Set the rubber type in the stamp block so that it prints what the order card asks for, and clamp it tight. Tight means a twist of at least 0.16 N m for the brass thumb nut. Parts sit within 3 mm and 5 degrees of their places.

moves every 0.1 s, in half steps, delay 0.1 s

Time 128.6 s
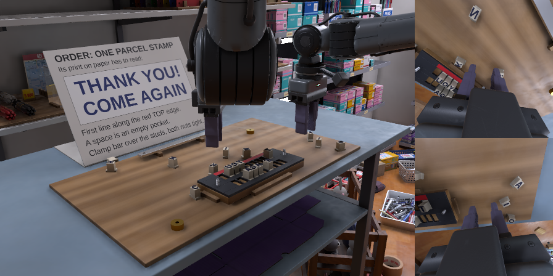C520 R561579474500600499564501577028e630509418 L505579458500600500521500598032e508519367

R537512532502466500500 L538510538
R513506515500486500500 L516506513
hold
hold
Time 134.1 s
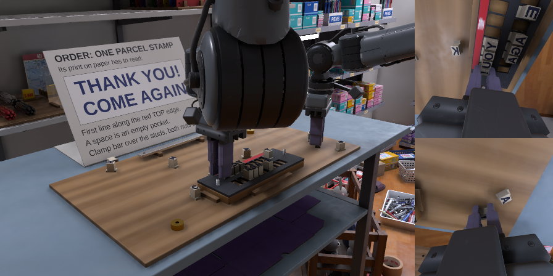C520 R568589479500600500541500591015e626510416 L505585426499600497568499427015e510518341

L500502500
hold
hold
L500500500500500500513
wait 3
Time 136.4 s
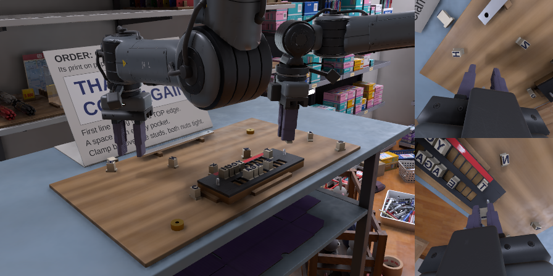C520 R540575450495600499482500598015e631512432 L454579443500600500598499482032e505519366

R417502413501448506500 L437512520502476502500
R419504411501448506500 L469510510
R419506413501452506500
R434508430501460506500 L500500498500500500500
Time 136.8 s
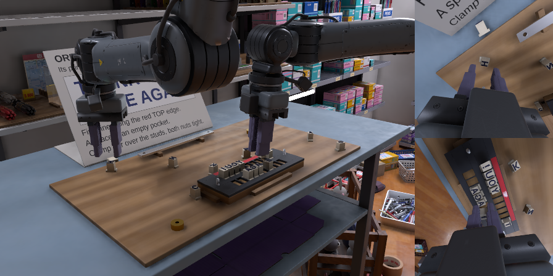C520 R523576430491600498446497584015e618517442 L443580447500600500600500496032e496516374

R452510452501472504500
R474506475500486502500
hold
hold
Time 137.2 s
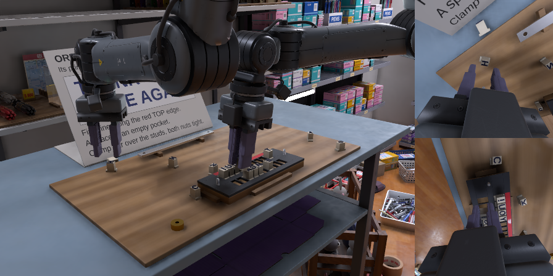C520 R514577421490599497433495574015e605519445 L443580447500600500600500496032e496516374

hold
R502514502 L500522500
R501526504500498500500 L500544500
R503526505 L500542500
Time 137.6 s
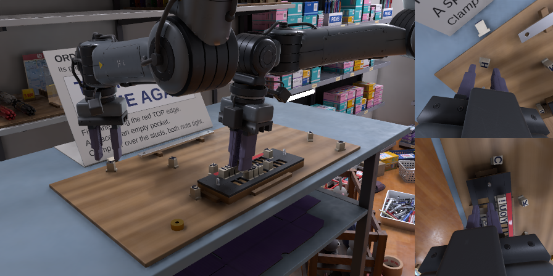C520 R514579422490599497432496574015e605519446 L443584447500600500600500496032e495516374

R502522502 L500528500
R500516500 L500514500
R500510500 L500504500500500500468
R504504501
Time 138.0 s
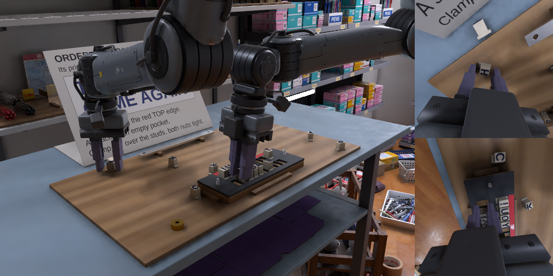C520 R515584422490599496432496573015e605519449 L443589447500600500600500496032e494516374

R508502502
R504504501501500496500
R502506500504500491500
R500506500505500487500
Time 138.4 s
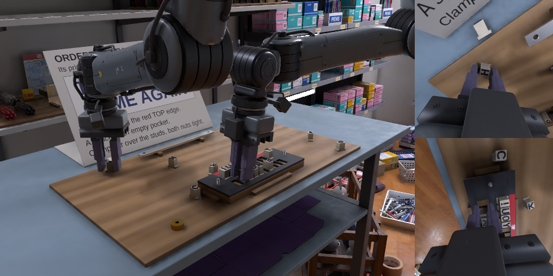C520 R515584422492600497432497573015e605519449 L443589447500600500600500496018e494516374

R498506500505500485500
R498504500504500491500
hold
hold
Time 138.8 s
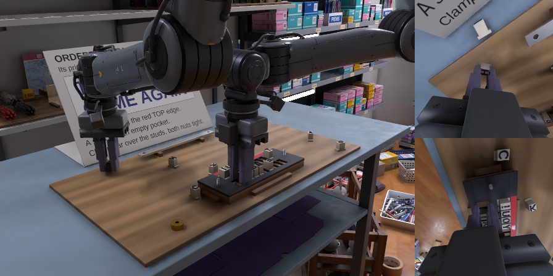C520 R515585422500600500432500573015e600519445 L443589447500600500600500496015e494516374

R500500500500500500513
hold
hold
hold
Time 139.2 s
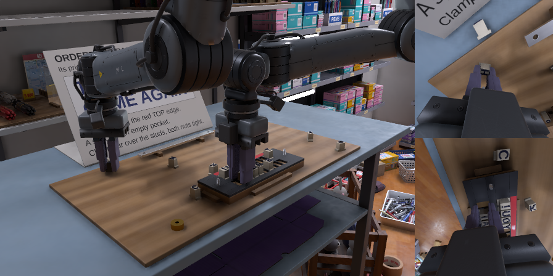C520 R515585422500600500432500573026e600519445 L443589447500600500600500496015e494516374

R500498500 L500498500
R500482500 L500486500
R503466505500502500504 L500472500
R516468521500508500500 L500460500
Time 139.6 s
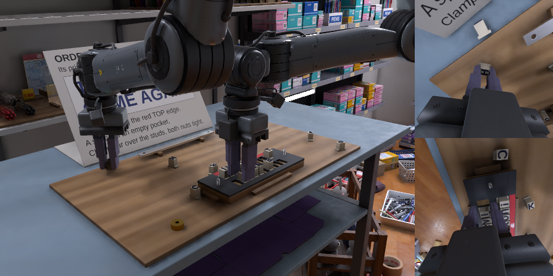C520 R515582422500600500432500573032e600519444 L443587447500600500600500496015e494516374

R532480545500516500500 L506452501500502500500
R553488573500526500500 L530456502498508500500
R569492595500534500500 L557468501496514501500
R578498603500538498500 L591480501496524501500
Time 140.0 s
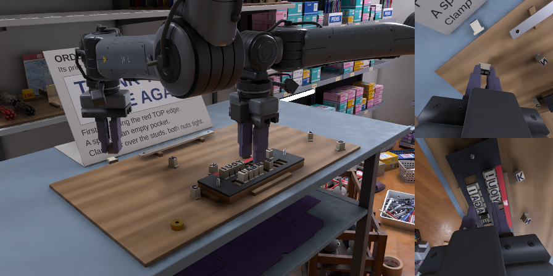C520 R524578435500600500444500583032e610519441 L447577447500600500600500492015e497517373

R576500602502538498500 L616490500496532501500
R574500602502538500500 L626498500496534501500
R572500603500538500500 L628500500494532499500
R572500603500538500500 L626500500494532499500
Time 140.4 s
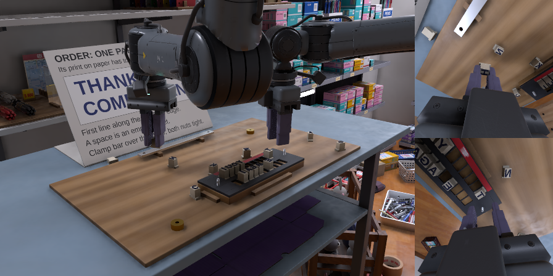C520 R541578458500600500471500596032e624515433 L473575447498600496595501469015e505519366

R572500603502538500500 L626500502494534499500
R574502604502538500500 L626500502494534499500
R570506599502536500500 L626500502496534499500
R556512578500530498500 L626504500494532499500
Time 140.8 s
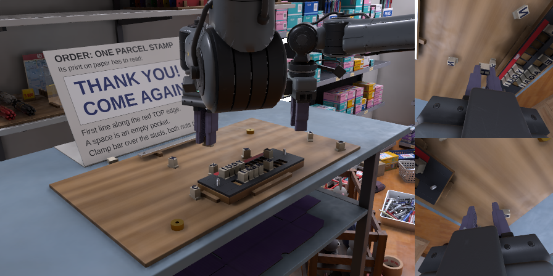C520 R558578480499600500499500600032e621513418 L501575447496600493584499445015e509519362

R540514557500522498500 L622508501494532499500
R520508532502512500500 L599508503496526497500
L571508501496518497500
L535506499
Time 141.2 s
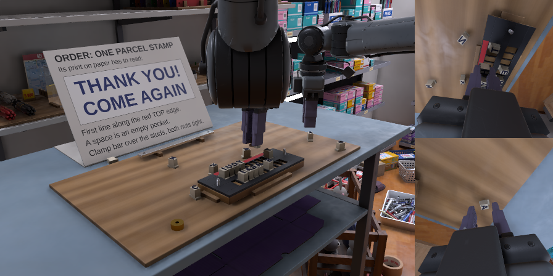C520 R565580491500600500513500599032e613514417 L525576447495599490570497429015e512519364

L508504500
L500500500500502500500
hold
R500504500 L500502502
